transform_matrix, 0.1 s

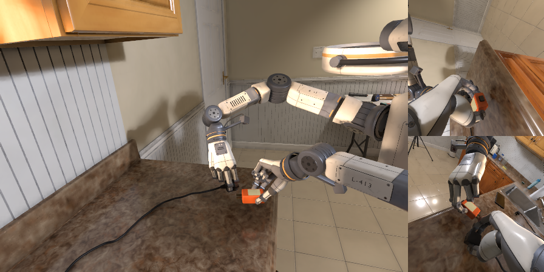R 452 -322 64, -8 3 -100, 35 94 0, 24, tips 15 26 124, 25 64 125, 6 65 125, -10 41 57, -21 41 52. L 419 -230 70, 52 -33 -79, 54 84 1, 32, tips 15 -21 124, 24 -68 125, 6 -68 125, -10 -41 57, -21 -40 52. Camera 773 197 478, -39 -84 -37, -89 45 -8
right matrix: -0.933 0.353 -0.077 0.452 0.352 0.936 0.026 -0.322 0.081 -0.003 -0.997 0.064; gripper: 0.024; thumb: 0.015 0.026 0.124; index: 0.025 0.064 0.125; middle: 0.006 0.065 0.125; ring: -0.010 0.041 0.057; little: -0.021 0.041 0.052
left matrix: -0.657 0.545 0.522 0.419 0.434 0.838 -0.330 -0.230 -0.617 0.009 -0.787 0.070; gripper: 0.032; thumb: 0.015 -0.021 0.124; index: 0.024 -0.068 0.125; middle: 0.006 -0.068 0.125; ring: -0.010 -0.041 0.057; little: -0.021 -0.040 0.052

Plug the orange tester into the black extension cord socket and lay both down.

right matrix: -0.891 0.449 -0.074 0.485 0.447 0.894 0.034 -0.294 0.081 -0.003 -0.997 0.072; gripper: 0.009; thumb: 0.018 0.055 0.113; index: 0.022 0.047 0.120; middle: 0.005 0.051 0.119; little: -0.021 0.042 0.051
left matrix: -0.681 0.508 0.528 0.404 0.400 0.861 -0.313 -0.231 -0.614 -0.002 -0.790 0.076; gripper: 0.017; thumb: 0.018 -0.051 0.115; index: 0.022 -0.052 0.120; middle: 0.006 -0.055 0.119; ring: -0.011 -0.042 0.056; little: -0.021 -0.041 0.051
